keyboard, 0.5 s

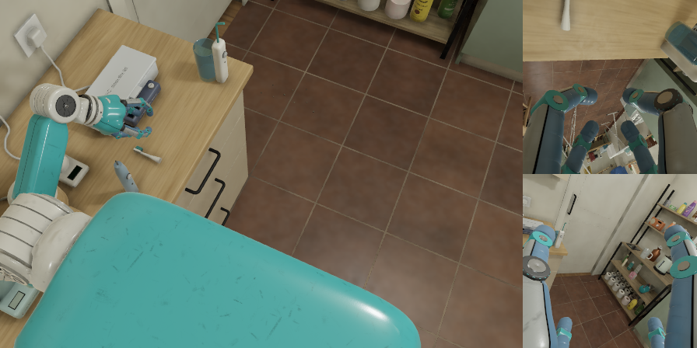R 458 666 264, -43 7 90, 87 28 40, 126, tips 0 -73 123, 72 0 123, 0 72 123, -72 0 123. L -270 947 607, 56 77 31, -53 5 84, 38, tips 0 26 123, 26 0 123, 0 -26 123, -26 0 123. Camera 1952, 0 89 45, 100 0 0

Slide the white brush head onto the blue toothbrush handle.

L> a6 f101 w10 k11 e10 j28
